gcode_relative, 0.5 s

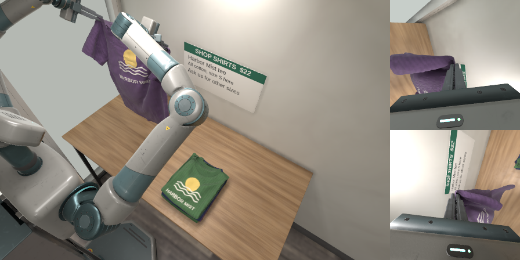R 689 7 784, 76 7 -64, -65 -1 -76, 3. L 690 413 784, 76 -7 -64, 64 0 77, 3. Base. Camera 31 -583 1319, 53 33 -78, 57 -82 4

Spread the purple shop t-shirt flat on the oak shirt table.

T1 G91 G1 X-51.5 Y-2.2 Z-24.2 A-0.3 B-1.1 C0.6 S5.2
T2 G91 G1 X-53.1 Y0.8 Z-24.3 A0.4 B-1.0 C0.0 S5.3
M100 (base) 1.5 -0.4 0.0
